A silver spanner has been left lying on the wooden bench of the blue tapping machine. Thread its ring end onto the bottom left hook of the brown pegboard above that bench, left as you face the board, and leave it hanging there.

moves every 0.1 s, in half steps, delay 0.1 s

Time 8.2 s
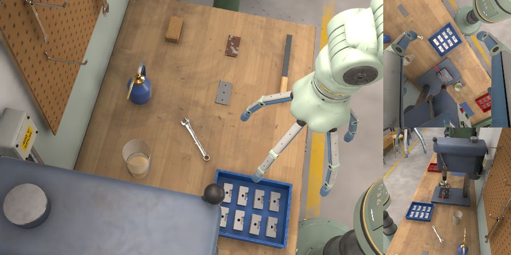C564 R559686331500600500481500402182t500400692i595469692m559581692r441581692l405469692e609613330

hold
Ri504499499l496499499
Ri515495493l485495493
Ri527491486l473491486
Ri530490483l470490483
Ri526492483l474492483
Ri515495488l485495488
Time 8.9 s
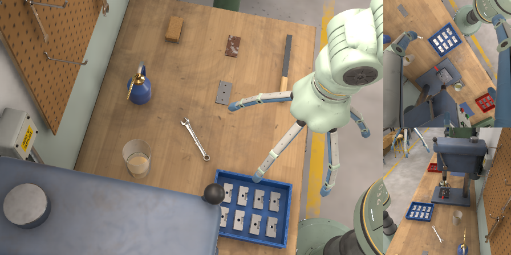C564 R559686331500600500481500402182t500400691i627459675m559581692r441581692l373459675e609613330

Ri508497493l492497493
hold
hold
R498502504t500506500m497495500r503495500
R497506508t500512500m493491500r507491500
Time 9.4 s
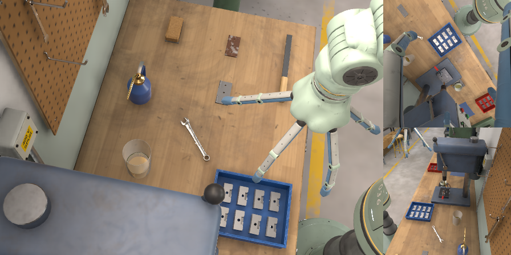C564 R559686331500600500481500402182t500400692i637456667m559581692r441581692l363456667e609613330

R491512519500502500500t500511500m493491500r507491500
R484518531500504500500t500509500m494491500r506491500
R477528546500506500500t500506500m494491500r506491500
R472536558500508500500t500505500m494491500r506491500
R469544570500512502500t500506500m494491500r506491500
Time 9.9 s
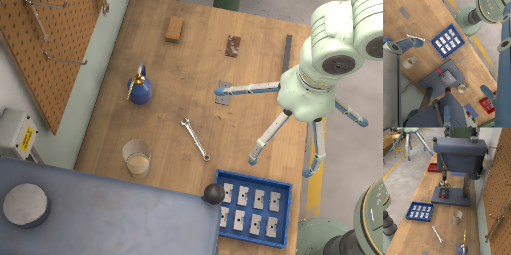C564 R555691339501600500478500402150t500417692i637456667m547565692r453565692l363456667e606615334

R465552576500514502500t500507500m494491500r506491500
R465558580502518502500t500508500m494491500r506491500
R465562580502520502500t500508500m493491500r507491500
R465564580502522502500t500508500m493491500r507491500
R467566578500524502500t500508500m493491500r507491500
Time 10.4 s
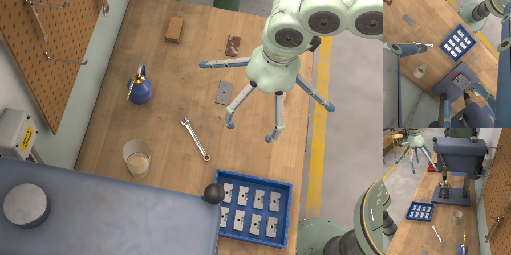C564 R546705360501600500464500407119t500429692i637456667m537551692r463551692l363455667e596624346

R469568574500526502500t500509500m493491500r507491500
R473574572502528502500t500509500m493490500r507490500
R472578568502530502500t500510500m493490499r507490499
R474582564502532502500t500509500m493490490r507490490
R476586560502532502500t500510500m493490482r507490482
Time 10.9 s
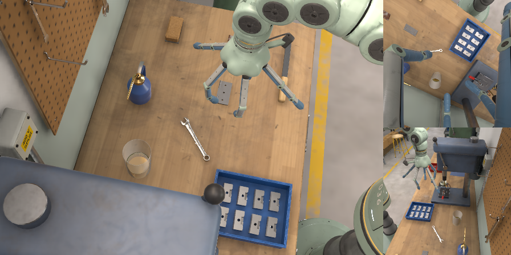C564 R538725379501600499441500419084t500444692i637456667m526535691r474535691l363455667e585639359

R479590553502530504500t500512500m493491477r507491477
R479592547502530504500t500512494m494492484r506492484
R479594543502528504500t500512485m498497492r502497492
R480598537502526502500t500511480m499498498r501498498
R480598533502524502500t500511481m498497500r502497500
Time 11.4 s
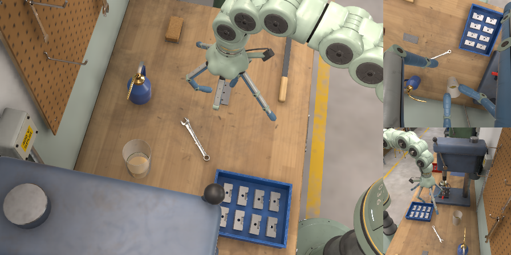C564 R533749392501600499422500437049t500463681i637455667m516522665r484522665l363455667e577657368

R480602527502520502500t500510489
R481604523502518504500t500505502i501500499m498497499r502497499l499500499
R481604521502516504500t500507501i497501502m494492495r506492495l503501502
R481602519502512504500t500498498i502499498m500501500r500501500l498499498
R481598515502508502500t500500495i504499496l496499496
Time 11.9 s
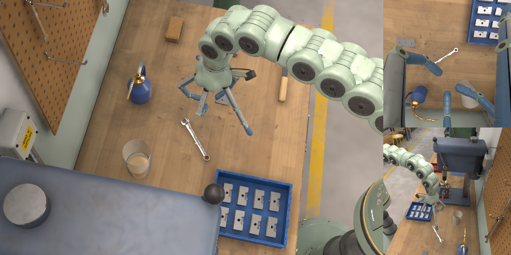C564 R528776399501600499413501451028t500477669i632457671m511515663r489515663l368457671e570679373

R483592511i505498495l495498495
R485576509i504499496l496499496
R487560509i505498495l495498495
R488544503i505498495l495498495
R490528501i505499496l495499496
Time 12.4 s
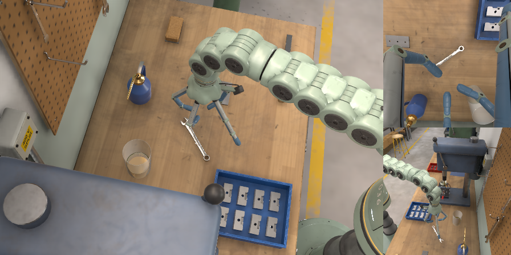C564 R525797402502600499411501454037t500475665i636456668m514520665r486520665l364456668e566702376

R494514500
Ri502499498l498499498
R500500500500500502500
Ri499500501l501500501
hold
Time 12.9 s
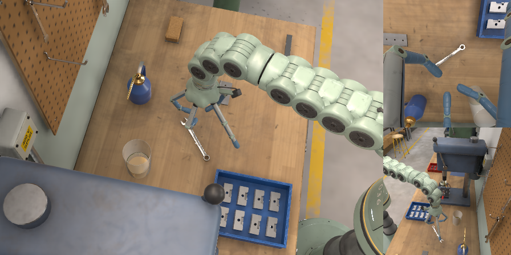C564 R524800402500600500411500454037t500475665i639455665m514520665r486520665l361455665e566705376

R500504500
R500514500e500516498
R500526500e498530498
R498538500e498540498
R498548500e498548498
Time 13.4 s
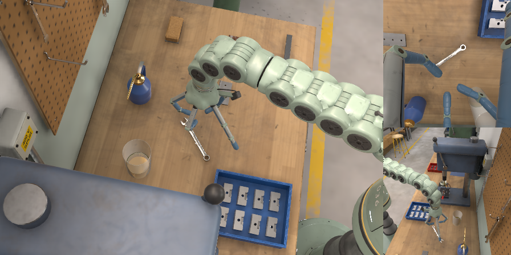C564 R524804402500600500411500454037t500475665i638455666m514520665r486520665l362455666e566708376

R500558500e500556498
R500556500e500554498
R500550500e500548500
R500546500e500546500
R500544500e500544500
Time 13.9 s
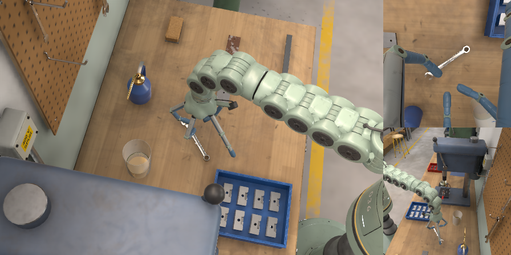C564 R524818402500600500411500454037t500475665i638455666m514520665r486520665l362455666e566722376

R500542500e500542500
R500546500e500546500
R500546500e498544500
R500546500e500544500
R500544500e500544500
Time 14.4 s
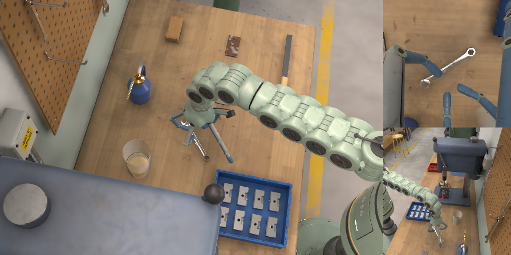C564 R524830402500600500411500454037t500475665i638455666m514520665r486520665l362455666e566734376

R500538500e500540498
R498526500
R500512500e498512500
R500504502
hold
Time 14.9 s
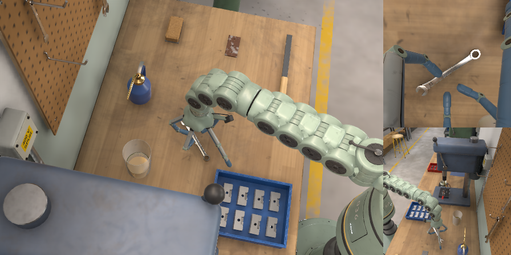C564 R524837402500600500411500454037t500475665i638455666m514520665r486520665l362455666e566742375

hold
hold
R500512502
R500522502
R500534502
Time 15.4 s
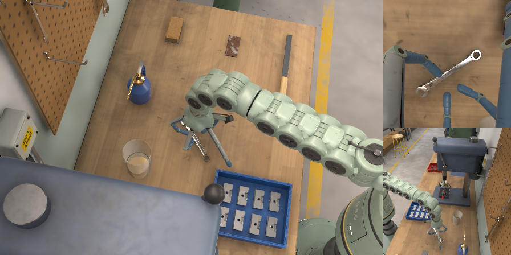C564 R524838402500600500411500454037t500475665i638455666m514520665r486520665l362455666e566743376

R500540500
R502538500e502516506
R502532502e503510512
R502520502
R502514500
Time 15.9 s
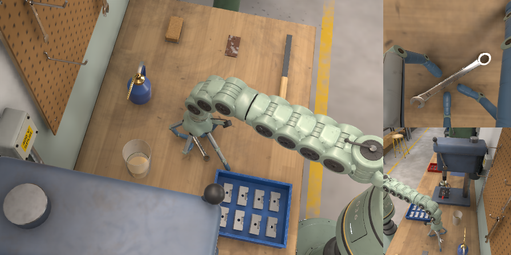C564 R524847402500600500412500453037t500475665i638455666m514520665r486520665l362455666e566750377

Ri501500499m500500501r500500501l499500499
R500506500
Rt500500501
Ri499500501l501500501
Rt500502501m499499501r501499501
Rt500505501m498497501r502497501
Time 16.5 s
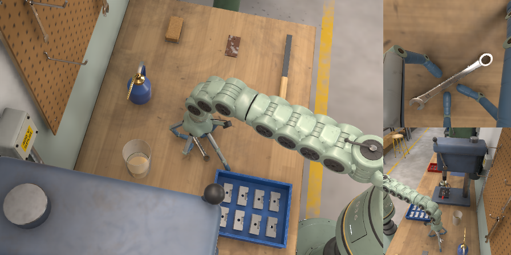C564 R524847402500600500411500453035t500476665i639455665m514519665r486519665l361455665e566751378

hold
Rm497497501r503496501
Rt500502501m497497501
Rm497496501r503496501
Rt500503500m497496500r503496500
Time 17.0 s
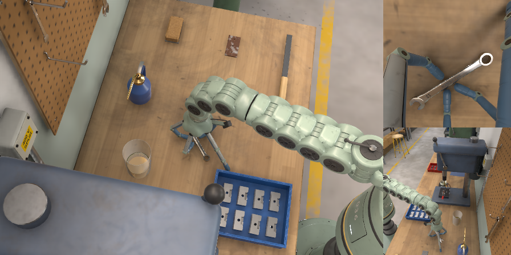C564 R524847403500600500411500454024t500481665i639455665m511515665r489514665l361455665e566751378

Rt500503500m497496500
Rt500503501m497496501r503496501
Rt500503501
Rt500503501m498497501r502497501
Rt500500499m500499500r500499500
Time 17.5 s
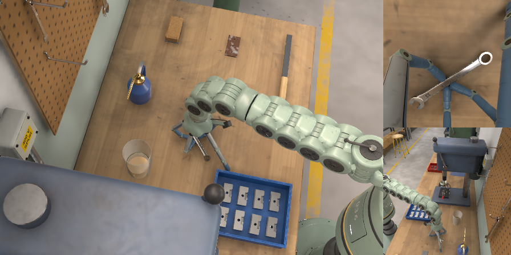C564 R524847403500600500411500454012t500486665i639455665m507509665r493509665l361455665e566751378

Rt500502498i497501503m498498498r501498498l503501503
Ri492503508r502498498l508503507
Rt500504499i490503509m498497499r502497499l510503509
R502498498i489504510l510503509
R502492498l509503508
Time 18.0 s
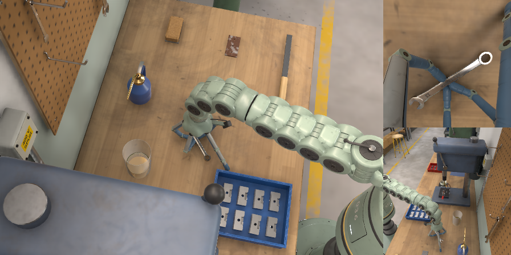C564 R524847403500600500411500454010t500486665i637455667m506508665r494508665l363455667e566752378

R502486498i488504510m498497499r502497499l512504510
R502484498t500504498i490503508l510503508
R500480498
R498476500
R498470502t500505497i497501502r502496498
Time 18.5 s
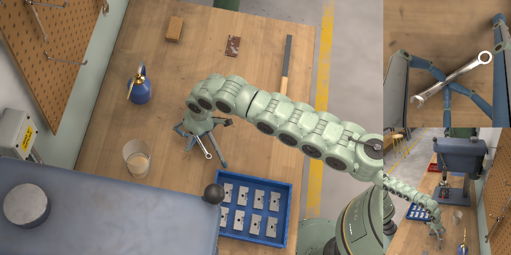C564 R524843402500600500411500453009t500486665i623460678m505507665r494508665l379461680e566746377

R500470502
R502480500
Ri497501502
hold
hold
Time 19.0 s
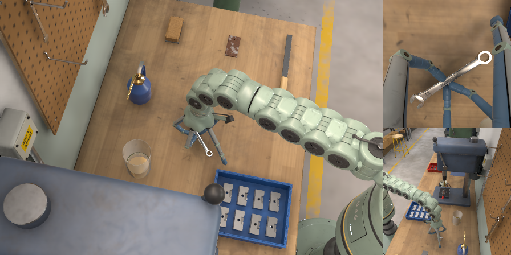C564 R524838402500600500411500453009t500486666i620461681m505507665r494508665l380461681e566741377

R500498500
R500490500e498488496
R500478500e498476496
R500466500e500468500
R500458500e500460500
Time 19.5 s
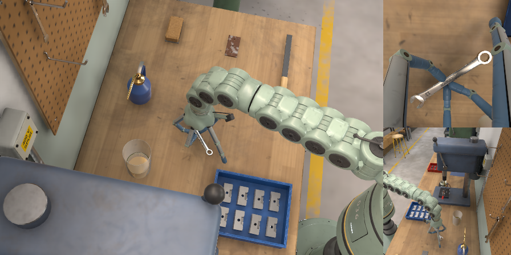C564 R524835402500600500411500454009t500486666i618462682m505507665r494508665l380461681e566739377

R500450500e500450500
R500444500e500444500
R500444500e500446500
R500448500e500450500
R500454500e500454500
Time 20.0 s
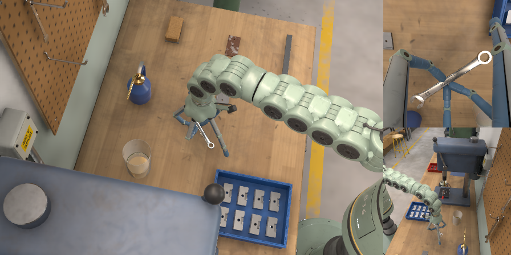C564 R524821402500600500411500454009t500486666i618462682m505507665r494508665l380461681e566726377

R500456500i499500501m499497499r501496498e500454500
R500452500m499497499r501496498e500452500
R500450500i500500499m499497499r501496498e500452498
R500454500i504499497m499497499r501496498e500454498
R500454500i504499497m499497499r501496498e500454500
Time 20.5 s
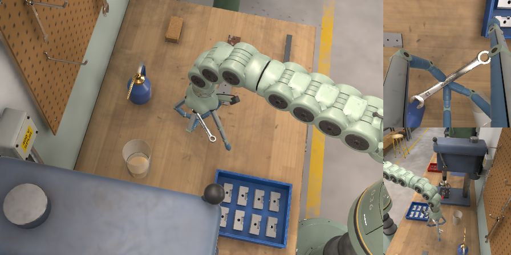C564 R524808402500600500411500454009t500486666i617462683m505507665r494508665l380461681e566713377

R498452500i497501502m499497499r501496498e500452500
R500452500i496501502m499497499r501496498e500454500
R500460500i497501502m500497499r501496498e500458500
R500458500i497501501m500497499r501496498e500456500
R500454502i496501502m500497499r501496498e500454500
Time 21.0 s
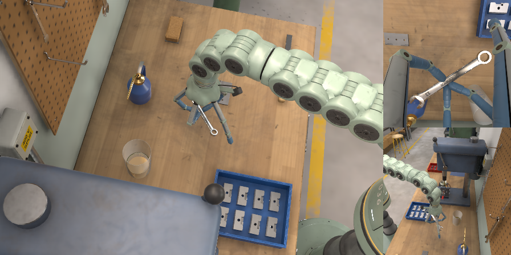C564 R524797402500600500411500453009t500486666i617462682m505507665r494508665l380461681e566701377

R500458500m500497499r501496498e500458500
R500468500i495502502m500497499r501496498e500466500
R500480500m500497499r501496498
Rm500497499r501496498
Rm500497499r500496498
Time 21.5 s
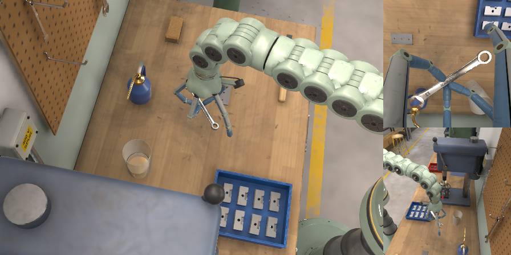C564 R524788402500600500411500454009t500486666i609465686m505507665r494508665l380461681e566692377

Rm500497499r500496498
Rm500497499r500495498
Rm500496499r500495498
R500498500m500496499r500495498
R502492500500502500500m500496499r500495498
R504484500500504502500t500506496m500497499r500495498
R506466500500508504500m500497499r500495498
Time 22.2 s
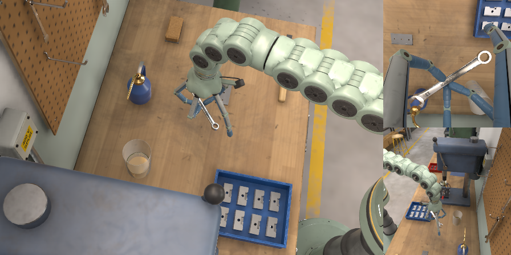C564 R524788402500600500411500454009t500486666i609465686m505507665r494508665l380461681e566691377

R506448498500514506500t500505497m500497499r500495498
R511432491500522506500m500496499r500495498
R509416487501530510500m500496499r500495498
R509404485497542512500m500497499r500495498
R507396482495552516500m501497499r500495498
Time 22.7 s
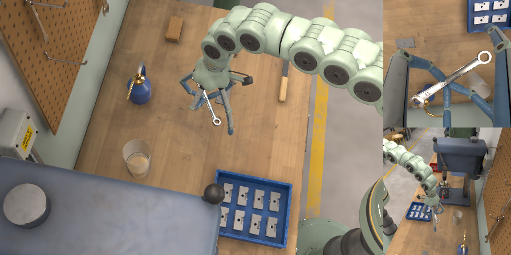C564 R526774401493600501405494469009t500486666i609465686m505507665r494508665l380461681e571671376

R501400478493556518500m501497499r500495498
R496406474491558519500m501496499r500495498
R492416474489558519500m501496499r500495498
R490424475485558519500m501496499r500495498
R482428477483558521500m501496499r500495498
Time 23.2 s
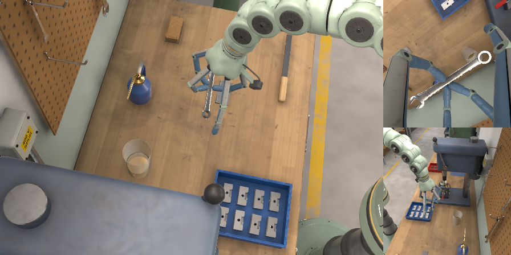C564 R525749394477597503405476519009t500486666i609465686m505507665r494508665l380461681e585646372

R480436473481558521500m501496499r500495498
R476438474481556521500m501496499r500495498
R474444474479556521500m501496499r499495498
R468446476475554522500m501496499r499495498
R464452476473554522500m501496499r499495498
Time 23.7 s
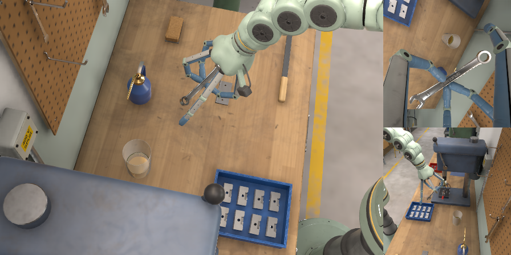C564 R519731388460591505435467568009t500486666i609465686m505507665r494508665l380461681e593634367

R460456475471552522500m501496499r499495498
R456456475471552522500m501496499r499495498
R446458477469552522500m501496499r499495498
R437464480467550522500m501496499r499495498
R423470483467548518500m501496499r499495498
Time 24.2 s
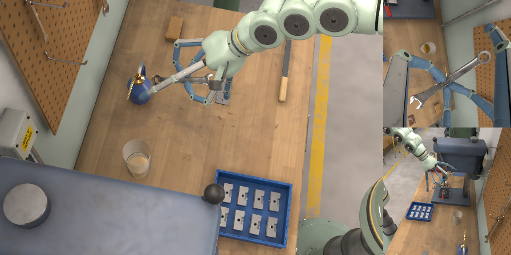C564 R506719381445583506482480596009t500486666i609465686m505507665r494508665l380461681e594629361

R411472486469546514500m501496499r499495498
R405482492475536510500m501496499r499495498
R408490500482522507500m501496499r499495498
R424498505492510505500t500506496m501496499r499495498
R438500508m501496499r499495498
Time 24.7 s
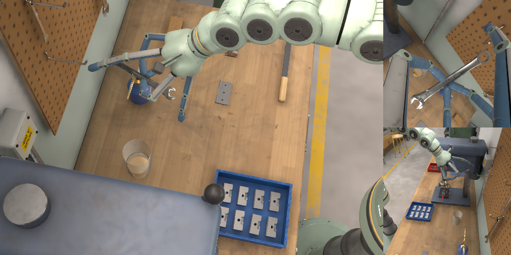C564 R483713378440580507518505598009t500487666i609465686m505507665r494508665l380461681e579638358

R458502507t500505497m501496499r499495499
R476504506m501496499r499495499
R490500505m501496499r499495499
R498504500m501496499r499495498
R500502498500500502500m501496499r499495498
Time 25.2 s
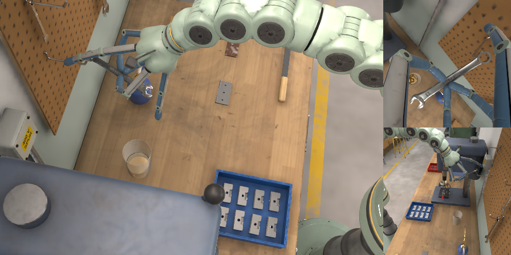C564 R473713380439579507519506598009t500487666i609465686m505507666r494508666l380461681e572647359

Rm501496499r499495498
Rm501496499r499495498
R498500502m501496499r499495498
R496502502m501496499r499495498
R496506502m501496499r499495498
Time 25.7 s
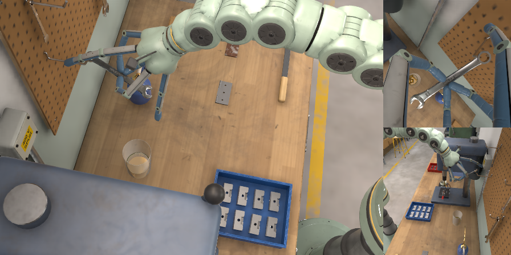C564 R473713380438578507519506598009t500487666i609465686m505507666r494508666l380461681e572647359

R494510502m501496499r499495498
R494514500m501496499r499495498
R492514501m501496499r499495498
R494512500500498502500m501496499r499495498
R494512502m501496499r499495498
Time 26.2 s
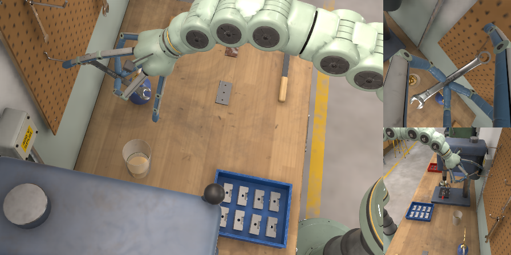C564 R472716380439579507519506598009t500487666i609465686m505507666r494508666l380461681e570650360

R494512502500500504500m501496499r499495498
R492514501m501496499r499495498
R490518499503500508500m501496499r499495499
R488520501503500514500m501496499r499495499
R488518503505500520500m501496499r499495498
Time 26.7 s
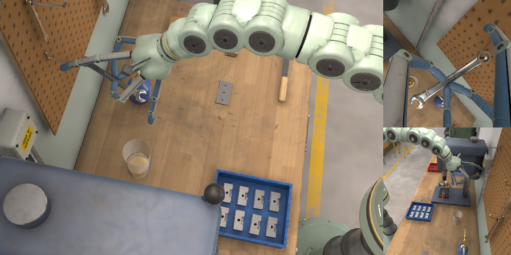C564 R469720380436576507518506598009t500487666i609465686m505507666r494508666l380461681e570652360

R488518503506502524500m501496499r499495498
R484518501506502526500m501496499r499495498
R482518503506502526500m501496499r499495498
R484512505506502524500m501496499r499495498
R488510503505502518500m501496499r499495498
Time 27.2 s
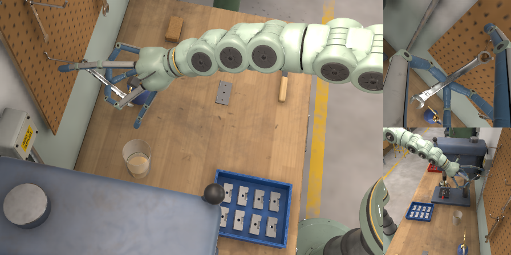C564 R464724381421561510517506598009t500487666i609465686m505507666r494508666l380461681e572654359

R488508501503500514500m501496498r499495498
R486508501503502516500m501496498r499495498e501546484
R488514503505502516500m501496499r499495498
R488514503505502516500m501496499r499496498
R486512507505504520500m501496499r499496498e501582452
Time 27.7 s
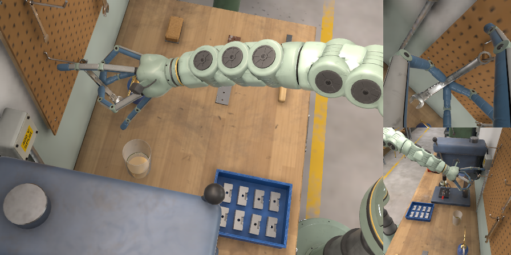C564 R460726382413548512517506598009t500487666i609465686m505507665r495507665l380461681e573665356

R483510509505504522500m501496499r499496499
R478506507508502524500m501496499r499495498
R474500504508500526500m501496499r499495498
R472498500506500526500m501496500r500495498
R470500498506500526500m501496499r499495498e491596487
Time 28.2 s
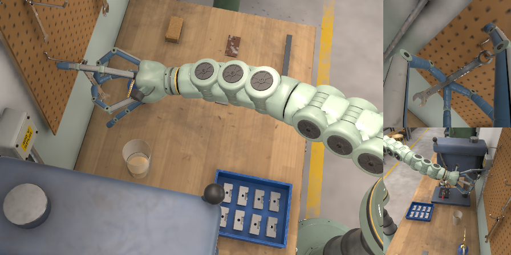C564 R455727384406532515518504598009t500487666i609465686m505507665r494508665l380461681e572689346

R468506498506500526500m501496499r499495498
R470512500503500522500m501496499r499495498e490584505
R474512502501500518500m501496500r499495499e489566513
R482510503501500514500m501496500r499496499e491542511
R488506503503500510500t500505496m501496499r499496499e494526506
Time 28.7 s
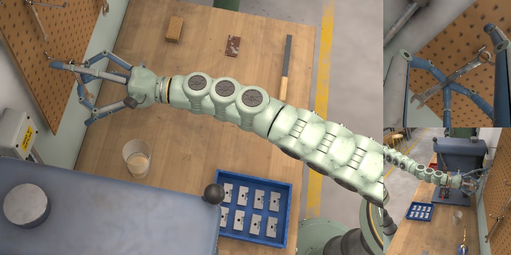C564 R447727385402513516517504598009t500487666i609465686m505507665r495508665l380461681e569708346

R494502502m501496498r499496498e498516504
Rm501496498r499496498
Rt500505497m501496499r499495499
Rm501496499r499495499
Rt500504497m501497499r499497499l499500499
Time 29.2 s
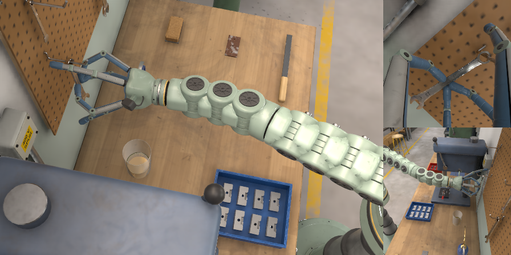C564 R446728385402509516517504599009t500487665i609465686m505507665r494508665l380461681e568712347

Rt500501499m500499500r500499500l499500500
Rt500499500m500501500r500501500l499500499
Rt500499500m501501500r499501500
Rt500498500m501502500r498502500l499500500
Rt500497500m502502500r498503500
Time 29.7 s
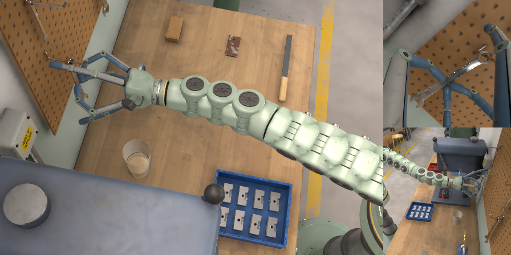C564 R446728385402509516517503599011t500486665i609465686m506508665r494509665l380461680e568712347

Rt500493500i513496492m505507500r495507500l492497494
Rt500489501i521493487m508511500r492510500l487496490
Rt500491500i521493486m507510500r493510500
Rt500496500i515495489l491497492
R502500500i509497493l494498494
